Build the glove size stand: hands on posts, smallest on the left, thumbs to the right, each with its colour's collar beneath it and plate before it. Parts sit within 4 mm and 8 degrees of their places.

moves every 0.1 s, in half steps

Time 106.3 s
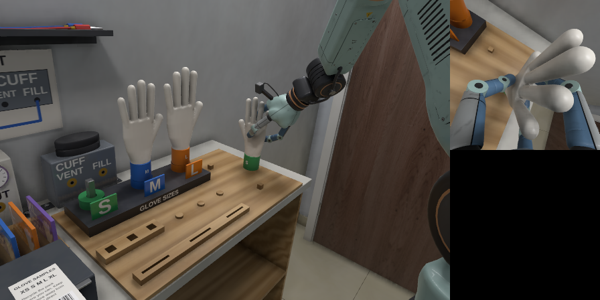C524 R528575458449575543565500576035t500474647i522513646m477513647e560466369

Rt500505500i497498500m504498500
Rt500506500i496498500m504497500
Rt500500499i496498500m500499500
Rt500499499i496498500
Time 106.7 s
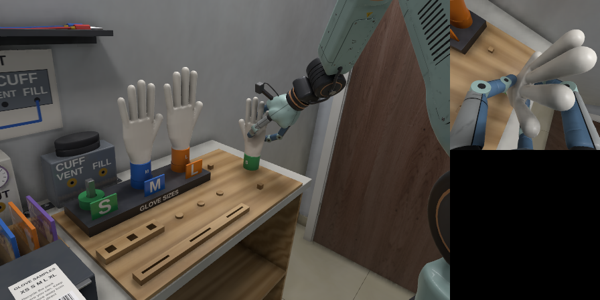C524 R528575458449575543565500576031t500475647i518511647m478513647e560465369

Rt500507497i495497497m507495497
Rt500513496i491494495m513492494
Rt500517494i487491492m518490491
Rm514490492
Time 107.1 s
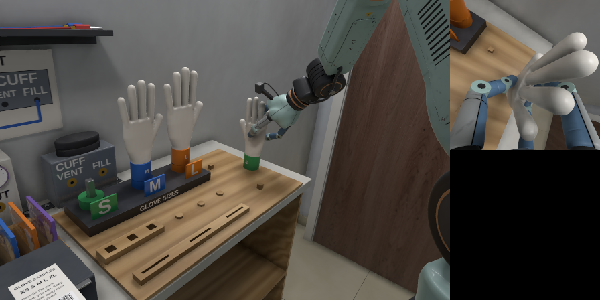C524 R528575458449575543565500576022t500478646i514511645m488512644e560466369

R500488500i490490494m508490496
R502468499i491489494m503490497
R493450483500508500500i493488494m502490498
R478444460501518502500
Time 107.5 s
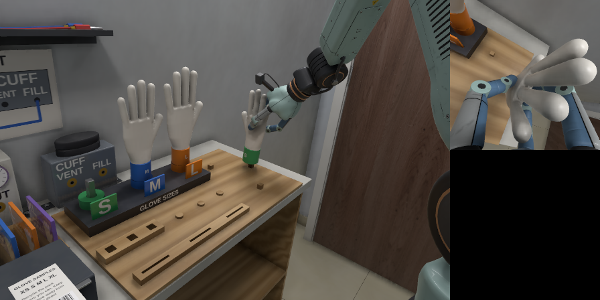C524 R527568455451575545568500573020t500477647i512511644m488510644e560462364

R462446439500524504500i494487495m501490498
R453448430498528505500
R445450425497530504500t500516493i496487495
R442454422499532503500
